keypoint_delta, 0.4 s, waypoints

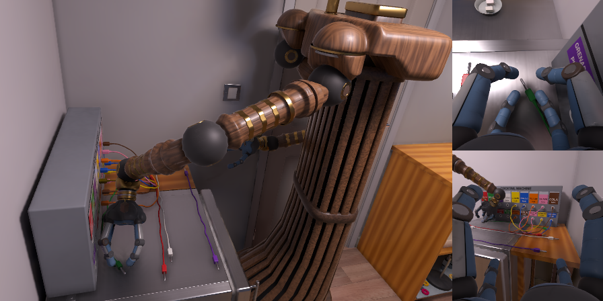R 66 654 1359, -84 -17 -51, -48 68 56, 195, tips 0 -110 179, 109 0 179, 0 109 179, -109 0 179. L -243 770 722, 8 69 -72, -55 -57 -61, 50, tips 0 35 179, 35 0 179, 0 -35 179, -35 0 179. Base. Camera 810, 4 45 89, 100 -10 0

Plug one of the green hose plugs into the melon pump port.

R500500500501500501500500501t500500500i500500500m500500500r500500500 L493501509512507504513495500t500500500i500500500m500500500r500500500 B500500500
